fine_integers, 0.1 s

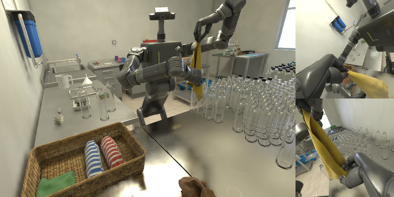R 438 -62 361, -70 40 -59, 50 87 0, 23, tips 15 28 124, 21 65 125, 4 66 125, -12 66 122, -27 68 109. L 419 -11 562, -9 -24 -97, 64 73 -24, 0, tips 13 -46 123, 21 -52 126, 2 -50 127, -12 -47 122, -28 -49 109. Base. Camera 1111 -641 604, -84 38 -38, 43 90 -4
43770,-6155,36145,-5718,-21418,-2896,2256,1521,2791,12398,2083,6527,12536,416,6567,12506,-1239,6626,12164,-2697,6814,10936,41870,-1078,56236,-10722,-29176,4070,0,1318,-4593,12320,2114,-5207,12615,240,-5024,12658,-1247,-4712,12159,-2752,-4871,10898,0,0,0

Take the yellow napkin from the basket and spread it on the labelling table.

42929,-6024,36038,-5719,-21407,-2893,2274,1506,2856,12417,2081,6547,12541,411,6601,12511,-1244,6687,12169,-2702,6796,10934,41873,-1061,56245,-10735,-29170,4063,0,1929,-7320,10838,1908,-3095,11717,472,-3952,12081,-1245,-4733,12156,-2712,-4909,10874,5,-2,-1
